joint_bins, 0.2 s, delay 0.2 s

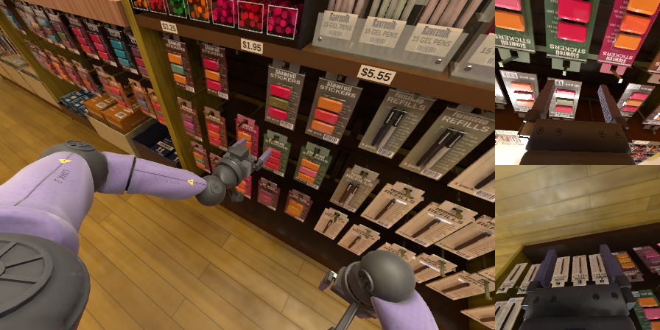R joints 44 17 -45 102 28 -105 48, 374 -59 443, 0 0 -100, 0 100 0, 68. L joints 66 63 -86 99 -50 -51 129, 529 268 558, 99 6 -10, -6 100 -2, 68. Torso joints 24. Camera 201 48 934, 53 40 -75, 59 -80 0

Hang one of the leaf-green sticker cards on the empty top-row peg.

128 128 128 128 128 128 128 255 129 117 130 116 122 127 128 255 128
